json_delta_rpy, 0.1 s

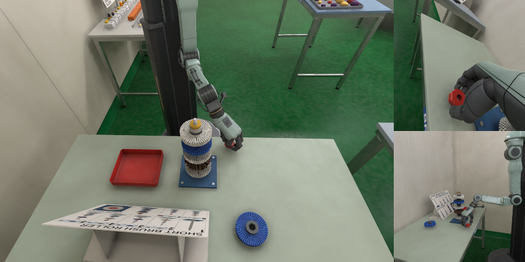R 474 -68 39, 0 0 -100, 98 18 0, 39, tips 19 27 149, 31 84 150, 8 84 150, -13 52 68. Base. Camera 867 -500 783, -55 36 -75, 58 81 -4

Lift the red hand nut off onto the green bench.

{"arm": {"position": {"x": -0.1, "y": 0.0, "z": -3.9}, "grip": 0.20, "thumb": {"thumb_x": 1.0, "thumb_y": -0.6, "thumb_z": 0.9}, "index": {"index_x": 0.2, "index_y": 1.0, "index_z": 0.1}}}
